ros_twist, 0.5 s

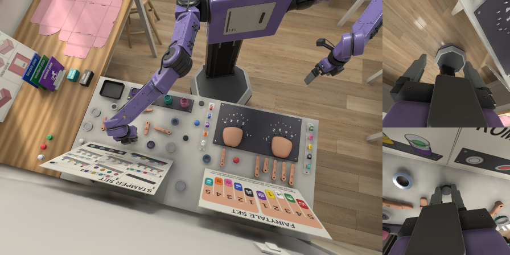R 514 -597 15, 0 0 -100, 2 -100 0, 26. L 400 269 165, 0 0 -100, 27 -96 0, 94. Base. Camera 793 -324 984, -29 2 -96, 14 99 -3

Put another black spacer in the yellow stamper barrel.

right_twist: {linear: {x: -0.026, y: 0.014, z: 0.047}, angular: {x: 0.00, y: 0.00, z: 0.00}}
right_gripper: {position: 0.001}
left_twist: {linear: {x: 0.000, y: 0.049, z: 0.000}, angular: {x: 0.00, y: 0.00, z: 0.17}}
left_gripper: {position: 0.094}
cmd_vel: {linear: {x: 0.000, y: 0.000}, angular: {z: 0.000}}
